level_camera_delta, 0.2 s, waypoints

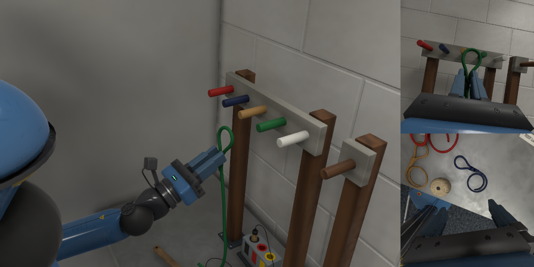R 140 747 285, 3 100 3, 90 -2 -44, 94. L 40 453 690, 78 -41 47, 52 1 -86, 17. Base. Camera 1728, 0 50 87, 100 -1 0

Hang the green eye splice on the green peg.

R500500500 L534489472500506498483 B500500500
